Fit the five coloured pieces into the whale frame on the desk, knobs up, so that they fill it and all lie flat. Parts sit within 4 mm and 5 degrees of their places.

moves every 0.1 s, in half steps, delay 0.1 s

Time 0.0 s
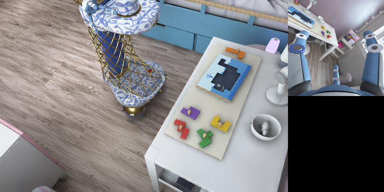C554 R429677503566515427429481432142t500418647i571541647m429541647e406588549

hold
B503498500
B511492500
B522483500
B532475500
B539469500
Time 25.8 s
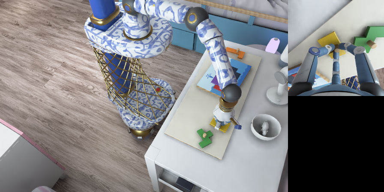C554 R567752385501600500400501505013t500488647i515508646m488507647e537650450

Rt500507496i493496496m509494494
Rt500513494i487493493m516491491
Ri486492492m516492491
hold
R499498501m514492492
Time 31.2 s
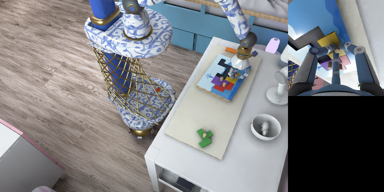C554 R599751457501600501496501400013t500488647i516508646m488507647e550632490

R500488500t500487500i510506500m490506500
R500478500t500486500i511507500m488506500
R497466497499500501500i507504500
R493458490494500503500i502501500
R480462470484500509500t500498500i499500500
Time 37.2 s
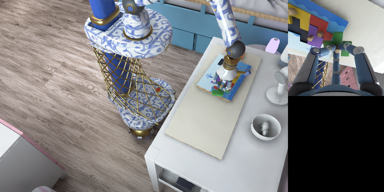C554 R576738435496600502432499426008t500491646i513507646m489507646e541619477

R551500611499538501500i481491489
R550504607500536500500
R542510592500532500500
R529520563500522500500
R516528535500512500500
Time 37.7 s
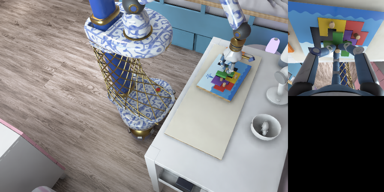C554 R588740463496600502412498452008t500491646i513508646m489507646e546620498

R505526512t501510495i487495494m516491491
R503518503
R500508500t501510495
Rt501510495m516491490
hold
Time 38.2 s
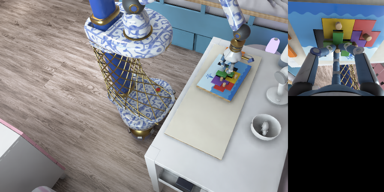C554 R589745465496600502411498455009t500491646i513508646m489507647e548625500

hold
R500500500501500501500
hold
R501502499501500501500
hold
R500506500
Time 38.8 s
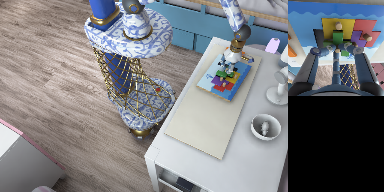C554 R590745465495600503411497455009t500491646i513508646m489507647e548625500

R499508501
R500508500
R500508500
R501506499
hold
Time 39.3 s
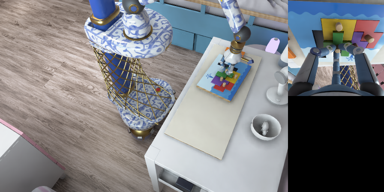C554 R589747465495600504411497455009t500491646i513508646m489507647e549627499

R500504500t501510495m517491490
R499508501499500496500
R497510500497500494500
R496510501496502496500
hold
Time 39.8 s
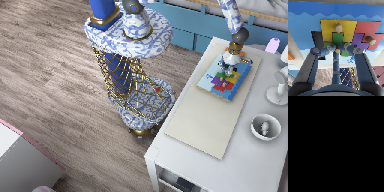C554 R589749465497600502411499455009t500491646i513508646m489507647e549627499

hold
hold
R500502500t501505497i493497497m509495495
Rt500501500i499500500m501500500
Rt500499500i501500500m499500500
Rt500498500i501501500m499501500
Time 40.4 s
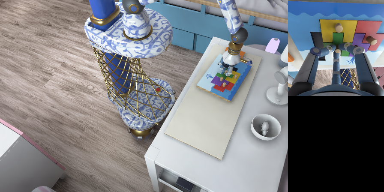C554 R589750465498600501410499456011t500490646i514509647m488508647e549627499

Rt500498500i502501500m499501500
Rt500497500i502501500m498501500
R500490500t500489500i507504500m493503499
R500476500t500484500i512507500m489505499
R500464503501498499500t500486500i510505500m490505500
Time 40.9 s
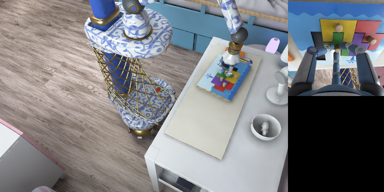C554 R589749465498600501410499456024t500482646i519512647m484510647e549627500

R504458510506496497500i505503500
R520462530515490489500i501500500
R533472556523482481500i499499500
R545486575528476474500m499500500
R556496590531472469500
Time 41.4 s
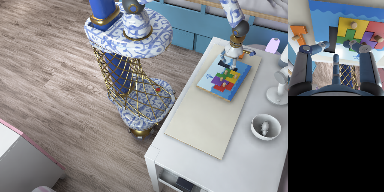C554 R595740475507599514416514448042t500471646i526515647m476515647e545618497

R559502596533470464500e496506449
R559504596530470464500
R556504590521474470500
R549504577512478475500
R535504555506486483500
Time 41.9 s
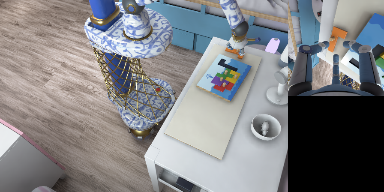C554 R610740500526588540440547436042t500471646i525515647m475514647e545620487

R517502530502492493500
R507500513500496497500
hold
R500500500
hold
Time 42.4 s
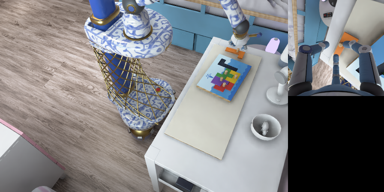C554 R613740506528586543446551433042t500471646i525515647m475514647e546623487

R500502500499500501500t500502500i498499500m503498500
R500506503484500512500t500505500i496498500m505497500
R503512506468500521500i496498500
R507522510459500527500t500505500i496498500m505497500
R507530510455500528500t500505500i496498500m505497500
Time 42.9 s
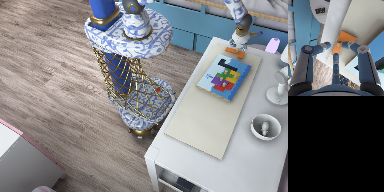C554 R614743507519594530442535427033t500476646i522513647m479512647e547623497

R505534509457500527500t500505500i496497500m505497500
R504534507462500521500t500505500i496497500m505497500
R503526503477500513500t500505500i496497500m505497500
R501516501488500505500t500505500i495498500m505497500
R500508500t500505500i495498500m505497499
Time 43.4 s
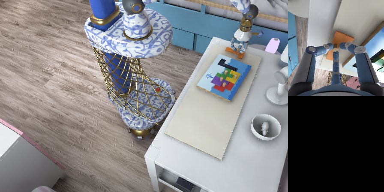C554 R614751508501600501439501421018t500484646i516509647m487508647e551639520

Rt500501500i495498500m505497499
Rt500499500i495497500m501499499
Rt500501499i499499499m502499499
Rt500508496i492495495m509495495
Rt500513494i487492492m515491491
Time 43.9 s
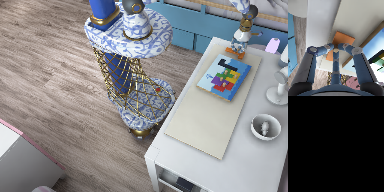C554 R614752508501600500439500421012t500485647i512507647m489507647e551640521

Ri487492492m515491491
Ri487492492
hold
hold
R500486500501498501500
R499472499501494501500
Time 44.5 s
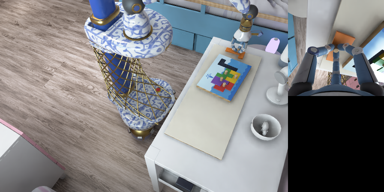C554 R614752508501600500439500421009t500487646i511507646m490506646e551640521

R493456493504480502500
R488448487506462503500
R484450480506440503500t500512494i486492491m515490490
R480462475503422500500t500514493i484491490m516489489
R478478474501414499500t500515492i482490488m518488487
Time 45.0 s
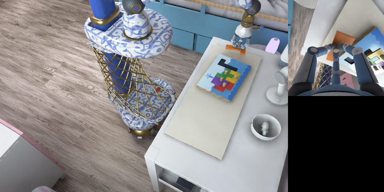C554 R612741505499600503463502407009t500487646i511507646m490506646e549630517

R477492472501410499500t500516492i482489488m519487487
R477500472503410500500
R477500472501412499500
R476500474501412499500
R476498474501412499500
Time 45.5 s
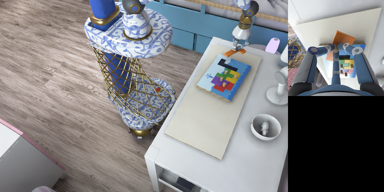C554 R606739498498600503544503410009t500487646i511507646m490506646e547622507

R477500472504410499500
R478498474504412499500
R477500472501410499500
R476500474501412499500
R477500472501412499500
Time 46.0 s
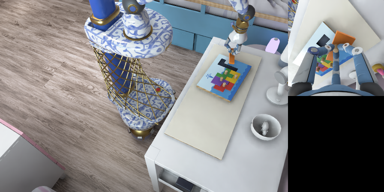C554 R600738491498600503596503473009t500487646i511507646m490506646e544617495

R477500472501412499500
R477502472503412497500
R478508474503416497500
R481520479501432499500
R486530485500450500500
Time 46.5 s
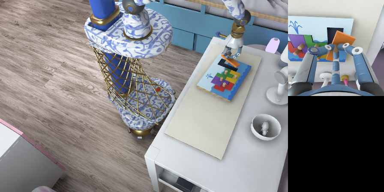C554 R594739483498600503585500552009t500487646i511507646m490506646e541615482

R493526493500472500500
R497518497
Rt500511495i488492493m513490492
R500502500500500500500
hold
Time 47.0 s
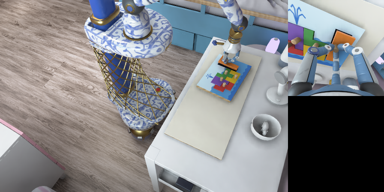C554 R592745481498600503570499571009t500487646i511507646m490506646e542619479

hold
R499500499500498500500
R497500497
hold
R499502499
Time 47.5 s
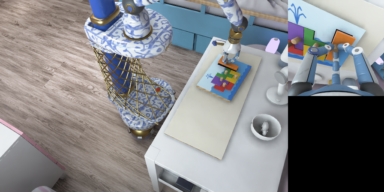C554 R591745481498600503569499572009t500487646i511507646m490506647e542619478

R500506500
R500508500
R499508501
R500508500
hold
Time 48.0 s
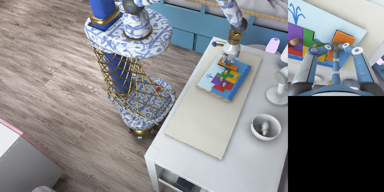C554 R591747481498600503569499572009t500487646i511507646m490506647e542620478

R501502499499498499500
R500504500
R500508500497500497500
R499510501496500496500
R499510501496500496500
